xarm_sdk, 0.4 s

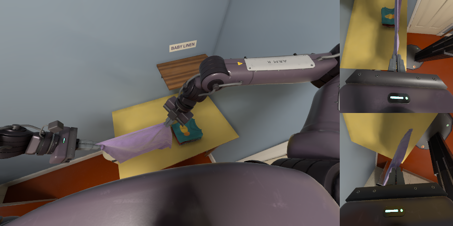R 364 -45 391, -4 47 -88, -78 -56 -27, 2. L 318 254 390, 9 -60 -79, -99 -16 1, 2. Base. Camera 125 -11 841, 54 -10 -83, -18 -98 0
right.set_servo_cartesian([363.9, -44.7, 391.1, -163.2, 22.9, -47.8])
right.set_gripper_position(14)
left.set_servo_cartesian([317.9, 253.7, 390.0, 179.5, -37.7, -80.6])
left.set_gripper_position(14)
base.move(0.0, 0.0, 0.0)

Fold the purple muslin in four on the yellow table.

right.set_servo_cartesian([363.2, -44.8, 391.4, -163.2, 22.8, -47.8])
right.set_gripper_position(0)
left.set_servo_cartesian([317.8, 253.7, 390.4, 179.5, -37.9, -80.6])
left.set_gripper_position(1)
base.move(-63.5, -9.9, 0.0)
